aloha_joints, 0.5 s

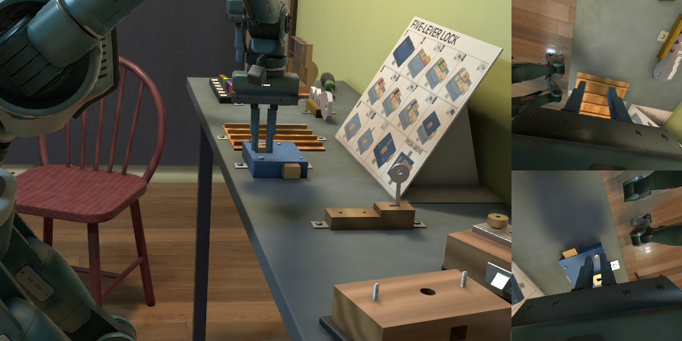R joints 132 8 -133 104 -49 55 163, 410 -36 59, 0 0 -100, -99 12 0, 13. L joints 116 62 -101 100 -76 100 -52, 443 327 148, 0 1 -100, 100 0 0, 41. Torso joints 310. Base. Camera 153 -1429 438, 17 94 -29, 99 -16 5
[2.024, 1.077, -1.770, 1.746, -1.330, 1.737, -0.900, 0.37, 2.299, 0.143, -2.317, 1.809, -0.857, 0.951, 2.836, 0.12, 0.310, 0.000, 0.000, 0.000]

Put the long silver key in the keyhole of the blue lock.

[2.024, 1.076, -1.770, 1.745, -1.330, 1.737, -0.900, 0.37, 2.321, 0.345, -2.205, 1.711, -0.889, 1.236, 2.241, 0.17, 0.310, 0.000, 0.000, 0.000]
